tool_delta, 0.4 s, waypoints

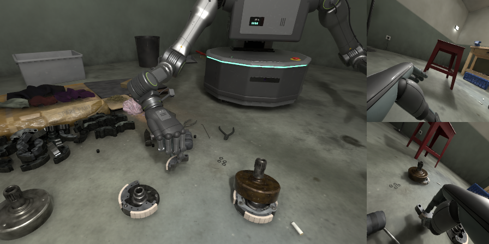R -17 387 492, 11 99 -12, 60 -16 -78, 3, tips 18 42 148, 18 72 149, 8 53 75, -12 49 68, -26 49 61. L 817 270 670, -68 46 -56, -47 31 83, 114, tips 18 13 147, 25 -124 148, 5 -124 149, -15 -125 145, -33 -123 122. Camera 432, 1 47 88, 100 -2 0

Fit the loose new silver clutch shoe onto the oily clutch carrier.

R485510479518504534497t505540481i509457478m500500500r500502499l500501499 L500500500
